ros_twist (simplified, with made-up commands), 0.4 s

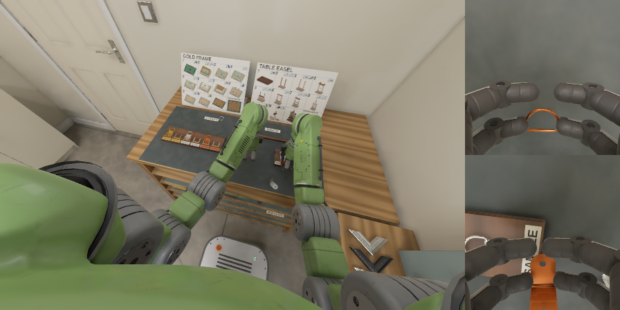R 534 -136 875, 0 -1 -100, -99 -15 0, 3, tips 18 -12 127, 18 8 127, -18 17 131, -18 -17 131. L 535 48 880, -1 0 -100, 99 13 -1, 11, tips 18 16 129, 18 -11 127, -18 -20 131, -18 21 131. Base. Camera 103 18 1511, 54 14 -83, 25 -97 0

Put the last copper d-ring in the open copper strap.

right_twist: {linear: {x: 0.012, y: 0.227, z: -0.023}, angular: {x: 0.02, y: 0.00, z: -0.30}}
right_gripper: {position: 0.003}
right_thumb: {thumb_x: 0.000, thumb_y: 0.000, thumb_z: 0.000}
right_index: {index_x: 0.000, index_y: 0.000, index_z: 0.000}
right_middle: {middle_x: 0.000, middle_y: 0.000, middle_z: 0.000}
right_ring: {ring_x: 0.000, ring_y: 0.000, ring_z: 0.000}
left_twist: {linear: {x: 0.031, y: 0.108, z: 0.009}, angular: {x: 0.01, y: 0.01, z: -0.05}}
left_gripper: {position: 0.009}
left_thumb: {thumb_x: 0.000, thumb_y: 0.000, thumb_z: 0.000}
left_index: {index_x: 0.000, index_y: 0.003, index_z: 0.000}
left_middle: {middle_x: 0.000, middle_y: 0.005, middle_z: -0.003}
left_ring: {ring_x: 0.000, ring_y: -0.005, ring_z: -0.003}
cmd_vel: {linear: {x: 0.000, y: 0.000}, angular: {z: 0.000}}
